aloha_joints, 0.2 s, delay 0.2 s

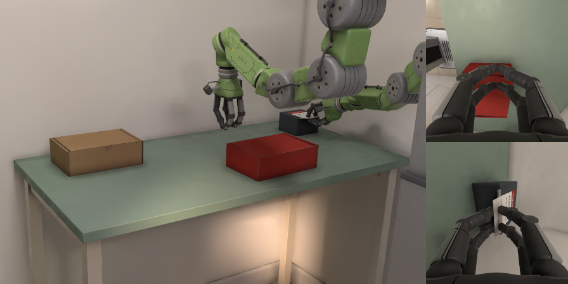R joints 20 21 18 40 51 -31 -42, 759 -361 79, 87 1 -50, 50 0 87, 0, tips 18 -7 147, 18 8 148, -18 9 148, -18 -7 148. L joints 0 7 50 55 62 -146 -117, 562 177 164, 0 -7 -100, 100 5 0, 0, tips 19 8 146, 18 -5 146, -18 -7 146, -18 6 146. Torso joints 777. Base. Camera -844 1159 634, 80 -52 -30, -54 -84 3
[-0.005, 0.130, 0.868, 0.954, 1.090, -2.540, -2.039, 0.00, 0.019, 0.008, 0.146, 0.018, -0.005, 0.146, -0.018, -0.007, 0.146, -0.018, 0.006, 0.146, 0.348, 0.375, 0.306, 0.702, 0.884, -0.550, -0.730, 0.00, 0.018, -0.007, 0.147, 0.018, 0.008, 0.148, -0.018, 0.009, 0.148, -0.018, -0.007, 0.148, 0.777, 0.000, 0.000, 0.000]

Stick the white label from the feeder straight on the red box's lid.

[-0.005, 0.130, 0.869, 0.954, 1.090, -2.541, -2.039, 0.00, 0.019, 0.005, 0.144, 0.018, -0.002, 0.145, -0.018, -0.004, 0.144, -0.018, 0.002, 0.145, 0.347, 0.377, 0.306, 0.699, 0.881, -0.550, -0.726, 0.00, 0.018, 0.009, 0.137, 0.018, -0.017, 0.133, -0.018, -0.017, 0.132, -0.018, 0.019, 0.132, 0.777, 0.000, 0.000, 0.000]
